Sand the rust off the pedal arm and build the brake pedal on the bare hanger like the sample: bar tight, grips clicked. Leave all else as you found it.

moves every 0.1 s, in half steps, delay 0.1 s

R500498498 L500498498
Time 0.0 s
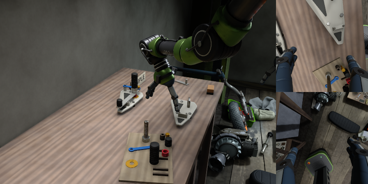C524 R671619544499599511600501500126t500425646i512574647m488574647e683552453 L527619492500599511572508431126t500575645i512426647m488426647e554540424

B501498502
B503493507
B507486515
B511478522
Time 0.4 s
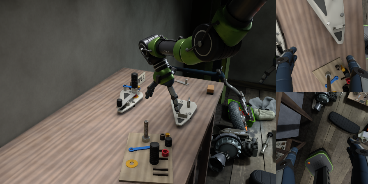C524 R669619547499599511600501502126t500425646i512574647m488574647e683552456 L526619491500599512573508433126t500575645i512426647m488426647e555540424

B514471529
B518465536
B521459542
B524454548
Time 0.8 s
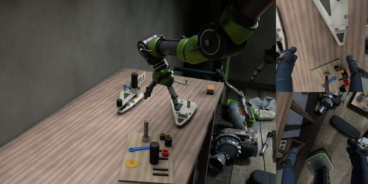C524 R663619560498599511599501511126t500425646i512574647m488574647e685551468 L525619492499599511579508439126t500575645i512426647m488426647e559540427

B526450553
B529446557
B531443560
B532440563
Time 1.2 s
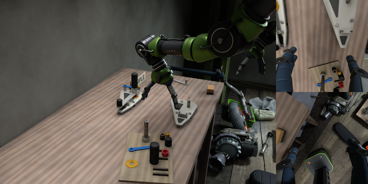C524 R647619585496599510596501529126t500425646i512574647m488574647e684551501 L523619493497599511589508455126t500575645i512426647m488426647e569540436

B533438565
B534437567
B535437567
B534438566
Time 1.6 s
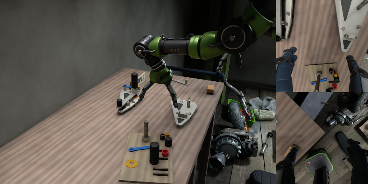C524 R627619606494599509589501546126t500425646i512574647m488574647e680551525 L522619493495599510595508471126t500575645i512426647m488426647e576540444

B533439564
B532441562
B530444559
B528448555
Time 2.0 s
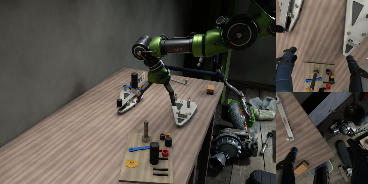C524 R601619624492599508579501562126t500425646i512574647m488574647e668552555 L519619493493599509599508490126t500575645i512426647m488426647e582540455

B525452550
B522457545
B519463539
B516469533
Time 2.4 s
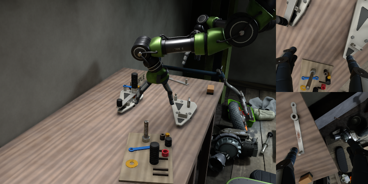C524 R577619635491599506568501574126t500425646i512574647m488574647e653552581 L518619493492599508600508506126t500575645i512426647m488426647e586540466

B512475526
B509482519
B505489511
hold
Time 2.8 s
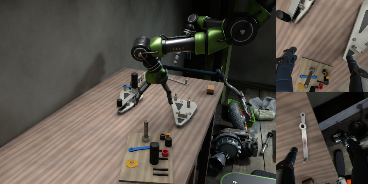C524 R568619638491599506563501578126t500425646i512574647m488574647e646552588 L517619493491599507599508512126t500575645i512426647m488426647e587540470

hold
hold
hold
hold
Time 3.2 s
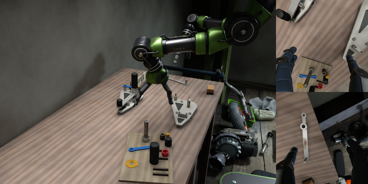C524 R568619637491599506563501578126t500425646i512574647m488574647e646552588 L517619492491599507599508512126t500575645i512426647m488426647e587540470

hold
hold
hold
hold
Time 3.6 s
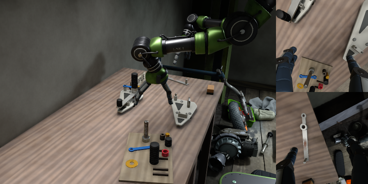C524 R568619638491599506563501578126t500425646i512574647m488574647e646552589 L517619492491599507599508512126t500575645i512426647m488426647e587540470

R500496498500498502500t500501500i500499500m500499500 L504498498502500502500t500499500i500501500m500501500
R490492499501494510500t500505500i500495500m500495500 L514496509510502506500t500491500i500509500m500509500
R476486501503486520500 L529496521519504513500t500488500i500512500m500512500
R456474504508474538500t500504500i500496500m500496500 L552492541533508524500t500489500i500511500m500511500
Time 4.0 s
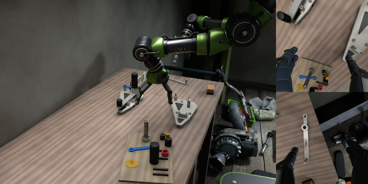C524 R566618638485599506560504580123t500429646i512569647m488569647e646552589 L519619494488599512599511511116t500568646i512434647m488434647e592543470

R436464505513462555500t500504500i500496500m500496500 L573488558546510532500t500489500i500511500m500511500
R422456506523454569500t500504500i500496500m500496500 L590486573556512539500t500489500i500511500m500511500
R414454508528452576500t500504500i500496500m500496500 L598484581558514541500t500489500i500511500m500511500
R412456508532454574500t500504500i500496500m500496500 L600484585556516537500t500489500i500511500m500511500
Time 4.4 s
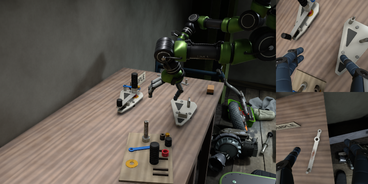C524 R554612639454588508538511592114t500433646i512565647m488565647e647552589 L530617505472588538596526510093t500556646i512446647m488446647e610552466

R416458508535462568500t500504500i500496500m500496500 L600482587550516533500t500489500i500511500m500511500
R434468505529472554500t500504500 L598484587543514524500t500489500i500511500m500511500
R456478502522482537500t500504499i500497499m500497499 L598484587535514518500t500489500i500511500m500511500
R478488501513490521500t500504499i500497499m500497499 L596484587529516512500t500489500i500512500m500512500
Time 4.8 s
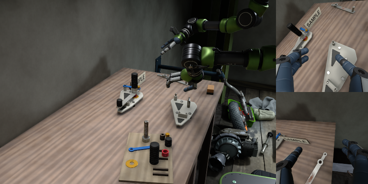C524 R538605641421560509513502599104t500439646i512560647m488560647e643550593 L550613523462565566591541512064t500541646i512460647m488460647e638557461

Rt500504500i500496500m500496500 L598482587524518505500t500496499i500503499m500503499
Rt500505500i500495500m500495500 L596482589516520497500t500485497i500511498m500511498
Rt500506500i500494500m500494500 L596482589510520491500t500497500i500502500m500502500
L594482589505524484500t500488498i500510499m500510499
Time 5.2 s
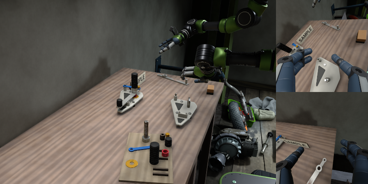C524 R537604641418557509511500599095t500444645i512556647m488556647e643549593 L565610537468557576591541507045t500530644i512468646m488468646e644557459

Rt500505500i500495500m500495500 L594482589499526478500t500503501i500500501m500500501
Rt500506500i500494500m500494500 L592480591494528470500
Rt500506500 L592480591488530463500
Rt500505500i500495500m500495500 L588480587484532459500i500498500m500498500
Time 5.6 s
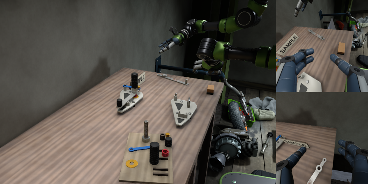C524 R537604641418557509511500599082t500450645i512549646m488549646e643549593 L582607554488561578596527493043t500531645i512470647m488470647e642557459

Rt500505500i500495500m500495500 L578482578482532461500
Rt500505500i500495500m500495500 L561486561486526467500
Rt500505500i500495500m500495500 L542490542491520476500
R502496496t500505500i500495500m500495500 L523494521495512486500
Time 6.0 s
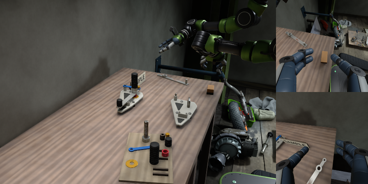C524 R537604641418557509511500599069t500457645i512543646m488543646e643549593 L597605568518568571596503473046t500532645i512469646m488469646e630556471

Rt500505500i500495500m500495500
Rt500505500i500495500m500495500 L504498498
Rt500505500i500495500m500495500
Rt500505500i500495500m500495500
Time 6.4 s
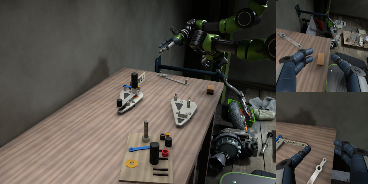C524 R537604641418557509511500599058t500463645i512538646m488538646e643549593 L598604569521568570596500471046t500532645i512469646m488469646e628555473

Rt500505500i500495500m500495500
Rt500505500i500495500m500495500
Rt500505500i500495500m500495500
R502496496t500505500i500495500m500495500 L500498496
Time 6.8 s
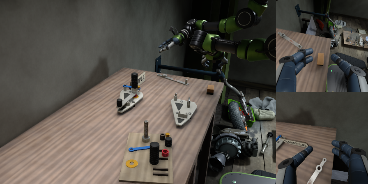C524 R537604641418557509511500599048t500468645i512533646m488533646e643549593 L598604569521568570596500471046t500532645i512469646m488469646e628555473

Rt500505500i500495500m500495500
Rt500505500i500495500m500495500
Rt500505500i500495500m500495500
Rt500505500i500495500m500495500
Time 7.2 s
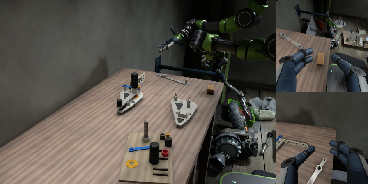C524 R537604640418557509511500599036t500474645i512527646m488527646e643550593 L598604569521568570596500471046t500532645i512469646m488469646e628555473

Rt500505500i500495500m500495500
Rt500505500i500495500m500495500
Rt500505500i500495500m500495500
Rt500505500i500495500m500495500
